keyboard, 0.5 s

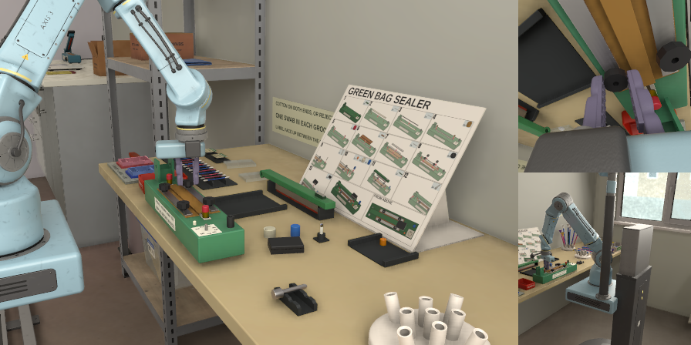R -147 336 1107, 0 100 0, -98 0 -19, 23. Base. Camera 417, 0 28 96, 100 0 0

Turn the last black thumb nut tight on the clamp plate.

> a4 s11 e61 x23
